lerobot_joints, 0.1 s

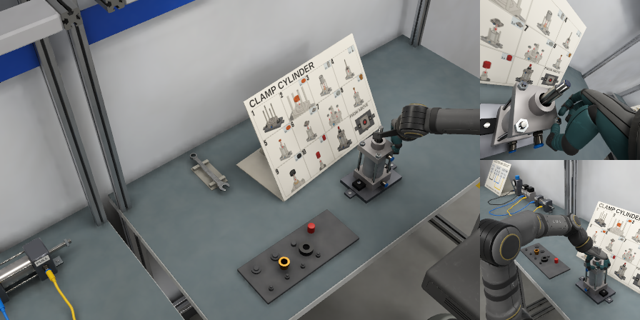R joints -9 -5 12 118 -39 58 85, 429 51 137, -1 0 -100, 70 -71 -1, 9, tips 14 24 91, 16 55 92, 5 37 63. Torso joints 511. Base. Camera -191 990 1220, 56 -40 -72, -61 -79 -3
{"j1.pos": -9.5, "j2.pos": -5.4, "j3.pos": 11.8, "j4.pos": 118.3, "j5.pos": -38.9, "j6.pos": 57.5, "j7.pos": 85.3, "grip.pos": 11, "thumb_x.pos": 14.5, "thumb_y.pos": 24.0, "thumb_z.pos": 90.7, "index_x.pos": 15.6, "index_y.pos": 54.6, "index_z.pos": 91.8, "middle_x.pos": 4.8, "middle_y.pos": 36.6, "middle_z.pos": 62.6, "t1.pos": 510.9, "forward.pos": 0.0, "left.pos": 0.0, "turn_left.pos": 0.0}

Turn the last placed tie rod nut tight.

{"j1.pos": -9.7, "j2.pos": -5.6, "j3.pos": 12.2, "j4.pos": 118.4, "j5.pos": -39.4, "j6.pos": 58.1, "j7.pos": 85.9, "grip.pos": 11, "thumb_x.pos": 14.8, "thumb_y.pos": 23.9, "thumb_z.pos": 90.6, "index_x.pos": 14.1, "index_y.pos": 55.4, "index_z.pos": 91.8, "middle_x.pos": 4.7, "middle_y.pos": 36.7, "middle_z.pos": 62.8, "t1.pos": 510.9, "forward.pos": -0.1, "left.pos": -0.2, "turn_left.pos": 0.0}
